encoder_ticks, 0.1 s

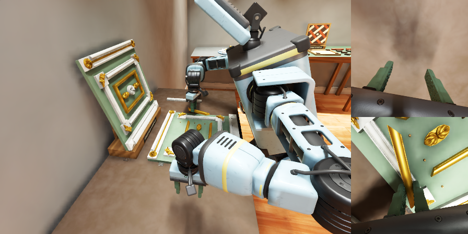R joints 98 36 -84 129 77 -95 -68, 355 -114 85, 0 0 -100, 35 94 0, 15. L joints 106 101 -92 132 -96 81 -59, 298 452 98, 0 0 -100, 100 -1 0, 63. Torso joints 420. Base. Camera 244 794 623, 21 -81 -54, -98 -22 -5
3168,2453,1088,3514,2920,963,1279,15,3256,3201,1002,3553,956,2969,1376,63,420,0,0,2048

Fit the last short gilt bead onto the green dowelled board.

3165,2385,1065,3497,2904,971,1172,7,3256,3201,1002,3553,957,2969,1376,63,420,0,0,2048
